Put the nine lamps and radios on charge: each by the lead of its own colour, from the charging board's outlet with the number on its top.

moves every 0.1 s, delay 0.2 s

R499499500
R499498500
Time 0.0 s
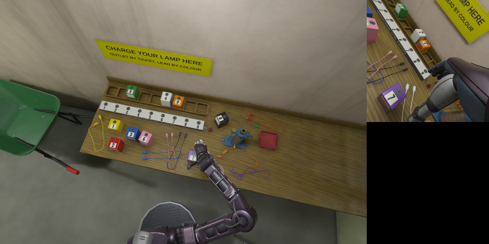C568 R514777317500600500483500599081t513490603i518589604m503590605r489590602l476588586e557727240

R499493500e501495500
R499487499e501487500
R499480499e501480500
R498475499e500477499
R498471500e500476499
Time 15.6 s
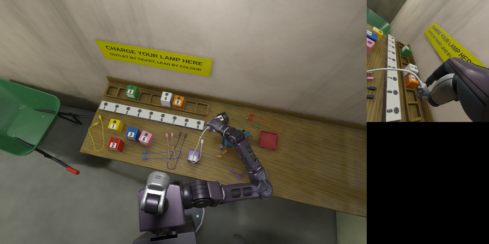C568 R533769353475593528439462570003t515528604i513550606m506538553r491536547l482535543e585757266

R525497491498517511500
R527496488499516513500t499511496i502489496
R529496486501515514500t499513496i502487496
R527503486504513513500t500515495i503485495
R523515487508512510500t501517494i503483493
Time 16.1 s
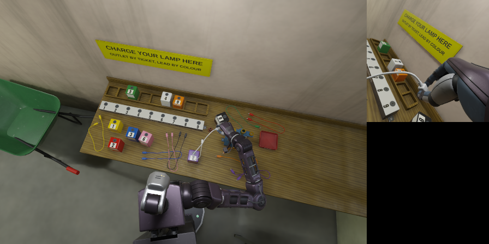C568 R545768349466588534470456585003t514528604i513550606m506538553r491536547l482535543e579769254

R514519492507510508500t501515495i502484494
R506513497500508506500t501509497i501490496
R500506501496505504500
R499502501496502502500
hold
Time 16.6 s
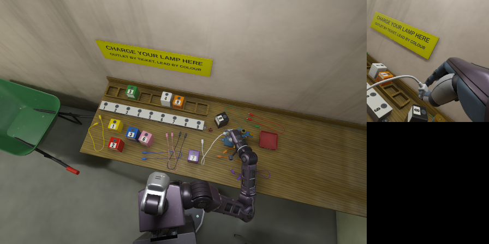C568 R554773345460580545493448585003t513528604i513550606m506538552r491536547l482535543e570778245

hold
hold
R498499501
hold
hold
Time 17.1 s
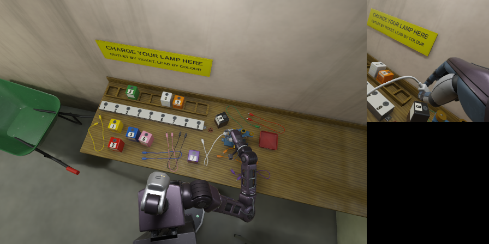C568 R554774345459580544494450586003t513528604i513550605m506538552r491536547l482535543e571777245

B501502500
B504507500
B510517500
B517528500
B523538500
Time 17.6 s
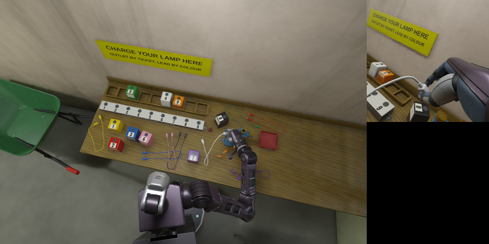C568 R553774345459580544494450586003t513528604i513550605m506538552r491536547l482535543e567777247

B528545501
B532552501
B535555500
B536558500
B536558500
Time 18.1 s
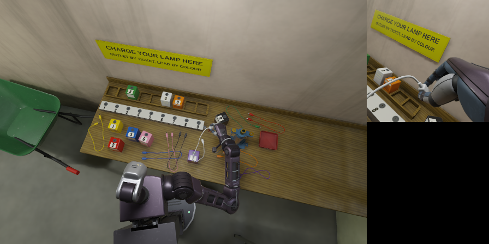C568 R528773356459580544494450586003t513528604i513550605m506538552r491536547l482535543e542777258

B534556501
B532552500
B528546500
B524539500
B519530501
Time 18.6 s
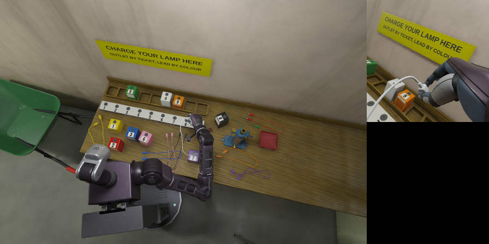C568 R496773370460580544494450586003t513528604i513550605m506538552r491536547l482535543e511777271

B512519500
B506509500
hold
hold
hold
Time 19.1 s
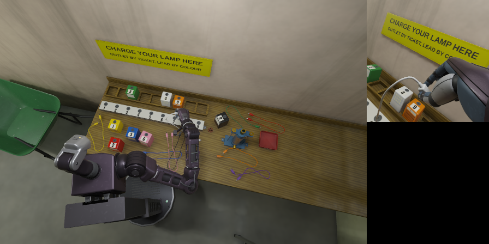C568 R483774375460580544494450586003t513528604i513550605m506538552r491536547l482535543e501777275

hold
hold
hold
hold
hold
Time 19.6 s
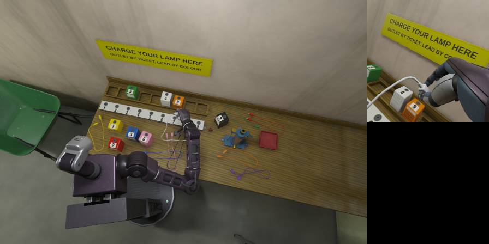C568 R484773375459580544494450586003t513528604i513550605m506538552r491536547l482535543e502777275

hold
hold
hold
hold
hold
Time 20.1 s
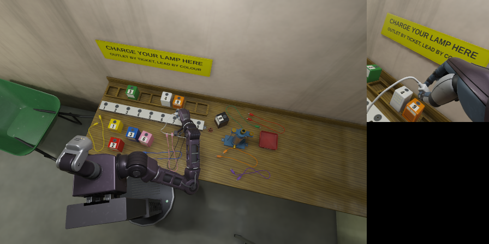C568 R484773375459580544494450586003t513528604i513550605m506538552r491536547l482535543e501777275

hold
hold
hold
R496505510497501503500
R493511521495502506500
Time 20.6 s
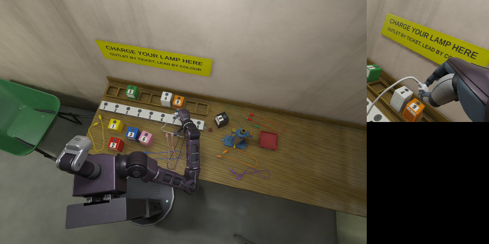C568 R484774375459580544494450586003t513528604i513550605m506538552r491536547l482535543e501777275

R489518534492503510500
R487521541490504513500t502513496i502489497
R485523543490505514500t502515495i502487496
R485524543491505515500t502517494i502485495
R485523542492506515500t502518493i503482493
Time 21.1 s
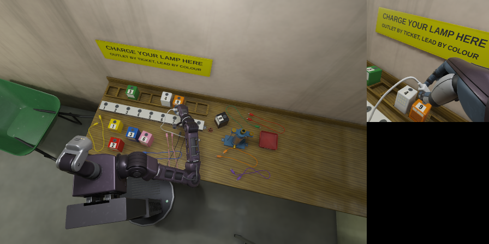C568 R480781388449578536504461592003t513529604i514550606m506538552r491536547l482535543e504777290

R486522541492506515500t503520492i504480491
R486523541493507516500i504479491
R487523540493507516500t503520492
R487523539494508516500
R486522538495508516500
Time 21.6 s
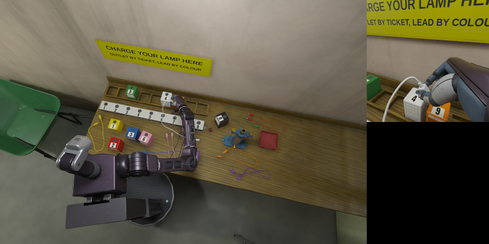C568 R472792408433568531522477595002t513529604i513550606m506538552r491536547l482535543e497782308

R486523538496509516500
R486523536496509516500
R487524532497508514500
R489523526498507511500
R493521517498505507500
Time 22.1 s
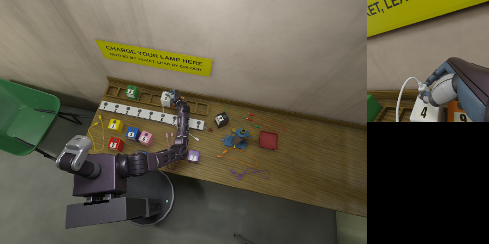C568 R465803427421551536538494592002t513529604i513550606m506538552r491536547l482535543e482787324

R496517509499503504500
R498510503t502518493i503483493
Rt502512496i502489496
Rt502509497i502491497
hold
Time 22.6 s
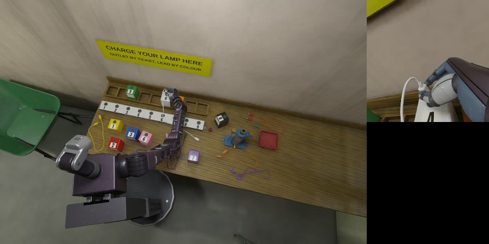C568 R463811433419544539543500590002t512529604i513550606m506538552r491536547l482535543e476788329

hold
R500502497502500502500
R500505495503500504500
R499506495503500503500
R499505497
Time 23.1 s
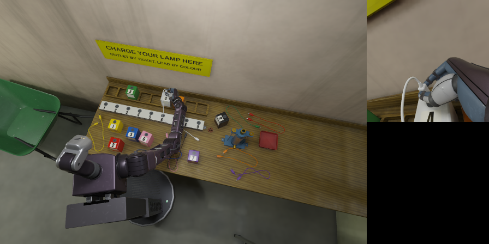C568 R463812433419542540544499590003t513529604i514551606m506538552r491536547l482535543e475788329

R499505499502500499500
R499505499504500498500
R499505499505500497500
R498507498505500497500t500511497i501489496
Rt500513496i501486495
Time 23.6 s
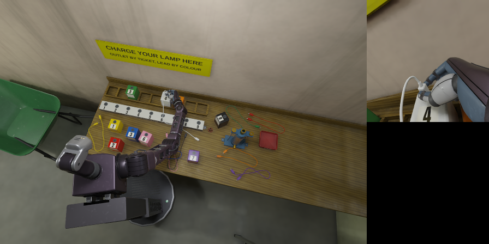C568 R463814432418540542544495590003t514529604i514551606m506538552r491536547l482535543e473790329

Rt500515495i502485494
Rt501517494i503483494
Rt501518492i504481492
Rt501520492i503479491
R499500500498500497500t499517493i499481492
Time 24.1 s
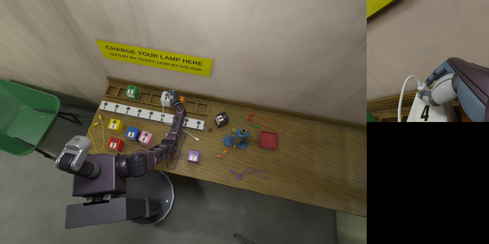C568 R463815432419539544544490589002t514529604i515550606m505538552r491536547l482535543e472790329

R499497501495500491500t499515495i495483493
R498497501491501486500t501514495i500485494
R498498500490502484500t502513496i502486495
R498498500490502484500t501512496i502487496
R498499500490501484500
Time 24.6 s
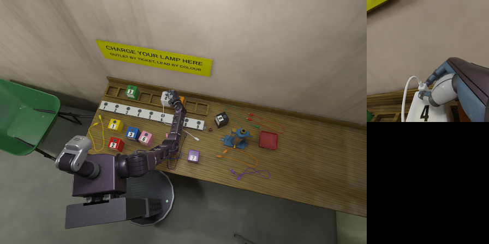C568 R463815432425553541543492590002t513529604i513550606m506538552r491536547l482535543e477788327

R498499500490501484500t501511496i502488496
R499499499490501484500
R499499499490501484500
R499499499490501484500
R499499499490501484500t500510497
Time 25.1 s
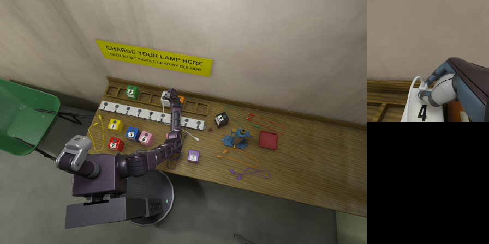C568 R463815432443576532543494590003t514529604i513551606m506538552r491536547l482535543e478786330

R499499499490501484500
R500499499490501484500
R500499499490501484500
R500499499490501484500
R499499499490501484500
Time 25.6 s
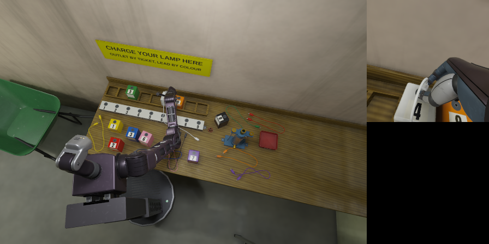C568 R464815432469593518543497590003t514529604i513551606m506538552r491536547l482535543e476783336

R499499499494500491500
R499500499500500503500
R498501499506500512500
R498500499508500516500
R498500499507499513500
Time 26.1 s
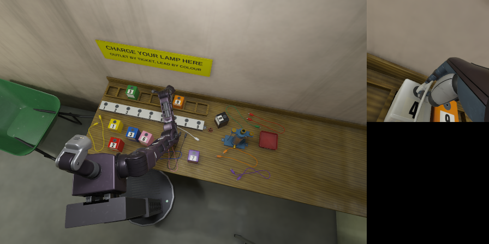C568 R464815432478597512544499590003t514529604i513550606m506538552r491536547l482535543e475781338

hold
R498499499502500502500
hold
Rt500507498i501491497
Rt500504499i501493498m500499502r500499501
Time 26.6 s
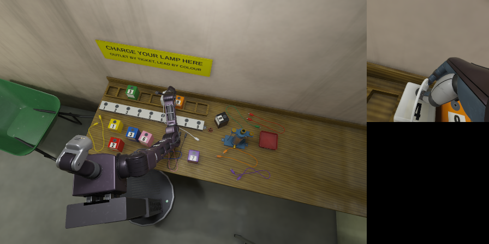C568 R463815432465592519543498590003t513529604i513551606m506538552r491536547l482535543e476783336

Rt500506499i501492498m500499503r500499502l501499502
R499502498501500500500t501510497i502487496l501499501
R498504498t502513495i503485494m500501500r500501500
R498507497502500499500t502516494i503482493r500501499l500500499
R497509497t503518493i504479491m500501498
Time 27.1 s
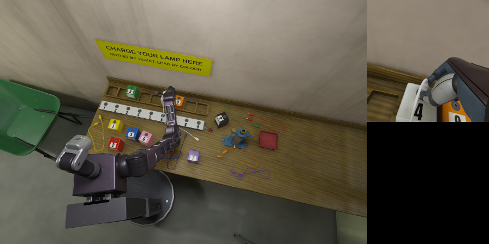C568 R463815432464591520543497590002t513529604i513551606m506537555r491535549l482534544e476783335

R497510497501500498500t502520492i504477490r500500499l500501499
R497512497501500498500t502522491i505474488r500500499
Rt503524489i506473486
hold
Rt502523490
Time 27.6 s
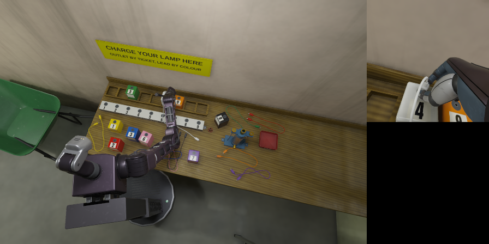C568 R463816432466591524544493590001t514531604i513551606m506538553r492536547l482535543e476785334

R497509498
hold
R497507498t501512495i503483494
R498502500499500500500t500501500i500498500
R498500500500500500500t500498500i500502500
R498500500t500496500i500503500
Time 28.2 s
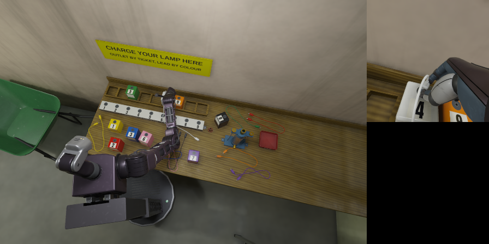C568 R463816432467591524544492590001t515532603i513552606m506538553r492536547l482535543e476785334

Rt500491500i500508499m500500502r500500501l500500501
Rt499489500m500499503r500498503l500498502
Rt499492501i500504500m500499506r500497504l501497503
Rt499496501m500499506r500499504l500499503
Rt499499501i500499500m500499506r500500503l500500502
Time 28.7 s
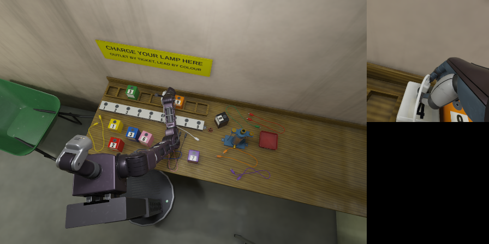C568 R463816432466591524544492590015t514522604i513560605m506537555r492535549l482534544e476785334

R501494498r500500502l500500502
R505483495499500499500t499500500r500500502
R510472487498500496500
R516465477499500490500r500500502l500500501
R519469468501501484500l500500501
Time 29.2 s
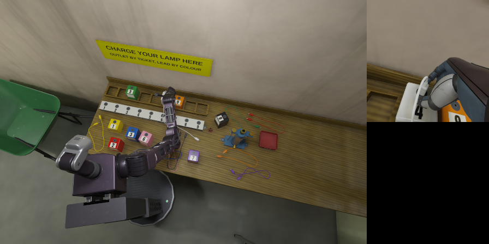C568 R465811430468592523543493590016t513519605i513560605m506536562r492534554l482533548e479784333

R520476464503503481500l501500501
R519484463504504480500r500500501l501500501
R519490463505505480500l501500501
R520495464506505481500l500500501
R521499463507506481500e516501461
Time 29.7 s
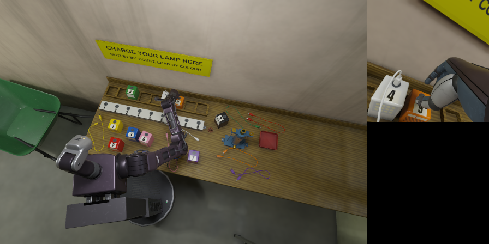C568 R475800416495596528543477587016t513519605i513560605m506536562r492534555l482533549e490784320

R522500461507506481500e516500459
R524501457505505480500
R527501454502504481500
R529500452497501481500
R529502453491500483500
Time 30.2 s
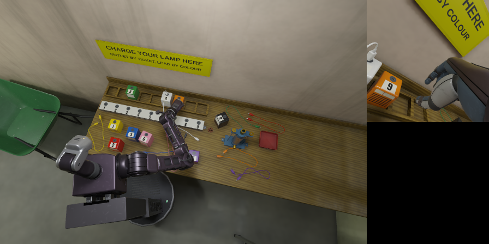C568 R489800395530588538538453579016t513519605i513560605m506536562r492534556l482533550e498783300

R526507457486500485500e522472469
R523514463484502487500
R519520470483505488500e503494487
R516526476483508490500e489514492
R513530481483509491500e474531494
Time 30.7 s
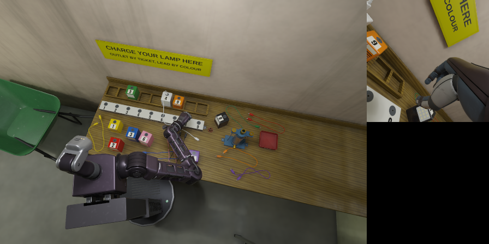C568 R502803376550583523528459587016t513519605i513560605m506536562r492534556l482533550e506774286

R512532484483510492500e456546495
R510534486483511493500e444550499
R509536486483512494500e444543505
R508538487483512494500e452532511
R508537488484511495500e460523514
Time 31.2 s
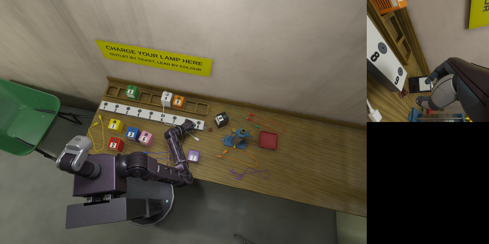C568 R510818366563577490539480590016t513519605i513560605m506536562r492534556l482533550e486793284

R508533490485509496500e466517514
R506528491488506497500e470513513
R504524494492504497500e475510510
R501517496495502498500e482507507
R500509498
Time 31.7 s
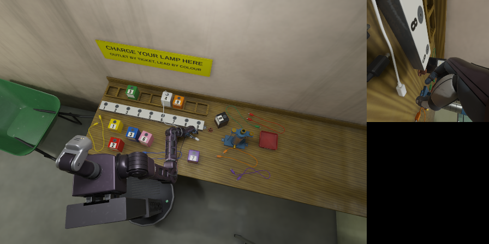C568 R514834360565566462552498586016t513519605i513560605m506536562r492534556l482533550e469802290

hold
hold
hold
R500504500500501500500
R500509500e492503504
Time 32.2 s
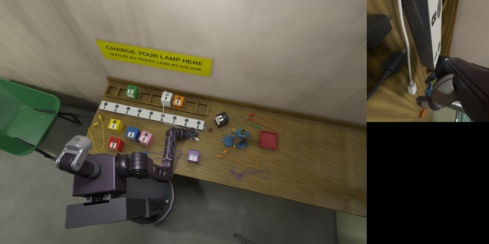C568 R515838359565564459553500585016t513519605i513560605m506536562r492534556l482533550e466803290

R500513500500502500500e488504505
R499513500e488503505
R499510500e494501503
R499507500
hold
